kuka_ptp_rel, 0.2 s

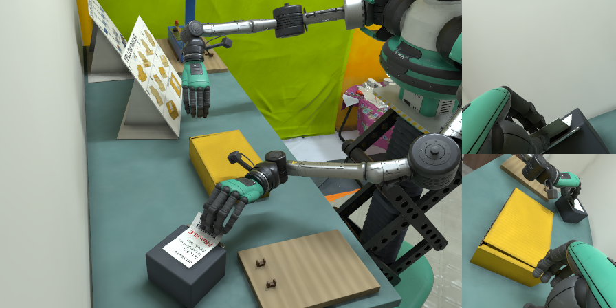R joints 77 27 -63 45 102 -79 -73, 620 -165 126, 0 3 -100, 11 99 3, 36, tips 14 22 125, 21 72 126, 4 72 125, -13 73 122, -27 75 109. L joints 55 28 -69 67 -35 -70 103, 709 273 95, 65 43 -62, -52 -34 -78, 0, tips 16 -42 123, 21 -54 125, 4 -55 125, -13 -53 121, -28 -53 109. Torso joints 284. Base. Camera 866 864 689, -26 -79 -56, -96 29 4

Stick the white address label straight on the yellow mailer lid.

R: PTP_REL {A1 0.06, A2 -0.14, A3 -0.01, A4 -0.29, A5 0.01, A6 -0.05, A7 -0.13}
L: PTP_REL {A1 2.35, A2 1.19, A3 -0.14, A4 1.23, A5 2.56, A6 0.26, A7 -2.12}
L: SET_thumb({thumb_x -0.2, thumb_y -2.8, thumb_z -1.1})
